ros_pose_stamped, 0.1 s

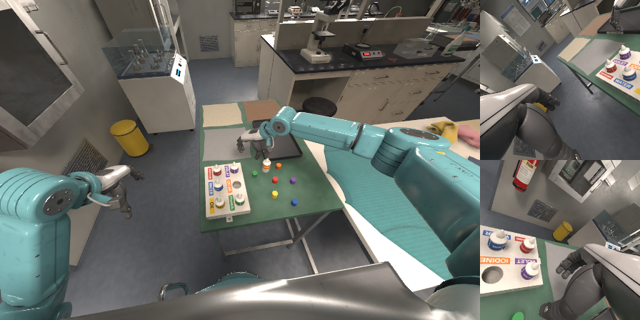R 562 -110 938, 0 0 -100, 68 73 0, 58, tips 15 10 125, 21 83 126, 4 83 126. L 379 254 1020, 0 0 -100, -100 0 0, 96, tips 15 12 123, 21 -106 124, 4 -106 125. Base. Head -8 50. Camera 123 -11 1427, 64 -9 -77, -14 -99 0
right_pose: {position: {x: 0.5617, y: -0.1096, z: 0.9376}, orientation: {x: 0.366, y: 0.931, z: 0.001, w: 0.002}}
right_gripper: {position: 0.0580}
right_thumb: {thumb_x: 0.0154, thumb_y: 0.0101, thumb_z: 0.1245}
right_index: {index_x: 0.0211, index_y: 0.0830, index_z: 0.1259}
right_middle: {middle_x: 0.0041, middle_y: 0.0831, middle_z: 0.1257}
left_pose: {position: {x: 0.3787, y: 0.2541, z: 1.0199}, orientation: {x: 0.707, y: -0.707, z: 0.000, w: 0.001}}
left_gripper: {position: 0.0960}
left_thumb: {thumb_x: 0.0151, thumb_y: 0.0120, thumb_z: 0.1231}
left_index: {index_x: 0.0212, index_y: -0.1057, index_z: 0.1242}
left_middle: {middle_x: 0.0041, middle_y: -0.1062, middle_z: 0.1253}
base: {forward: 0.0000, left: 0.0000, turn_left: 0.000}
head: {pan: -0.139, tilt: 0.872}

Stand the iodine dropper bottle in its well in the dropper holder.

right_pose: {position: {x: 0.5630, y: -0.1502, z: 0.9376}, orientation: {x: 0.366, y: 0.931, z: 0.000, w: 0.001}}
right_gripper: {position: 0.0584}
right_thumb: {thumb_x: 0.0155, thumb_y: 0.0105, thumb_z: 0.1245}
right_index: {index_x: 0.0211, index_y: 0.0832, index_z: 0.1259}
right_middle: {middle_x: 0.0041, middle_y: 0.0833, middle_z: 0.1258}
left_pose: {position: {x: 0.3787, y: 0.2541, z: 1.0199}, orientation: {x: 0.707, y: -0.707, z: 0.000, w: 0.000}}
head: {pan: -0.141, tilt: 0.872}
